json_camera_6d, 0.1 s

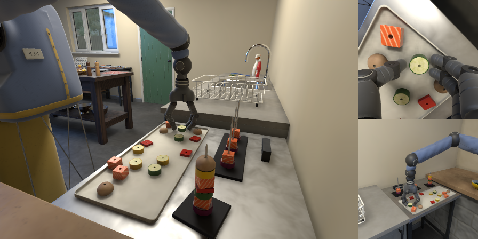R 10 27 850, -1 94 34, 97 -7 23, 44, tips 0 -34 176, 15 33 178, -15 33 179. Camera 340, 1 -94 -34
{"arm": {"position": [0.010, 0.027, 0.850], "rotation": [-0.241, -0.329, 0.913, 0.971, -0.071, 0.230], "gripper": 0.044, "thumb": [0.000, -0.034, 0.176], "index": [0.015, 0.033, 0.178], "middle": [-0.015, 0.033, 0.179]}}

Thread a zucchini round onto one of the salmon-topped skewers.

{"arm": {"position": [0.010, 0.026, 0.850], "rotation": [-0.241, -0.330, 0.913, 0.970, -0.072, 0.230], "gripper": 0.035, "thumb": [0.000, -0.030, 0.176], "index": [0.015, 0.028, 0.178], "middle": [-0.015, 0.027, 0.178]}}
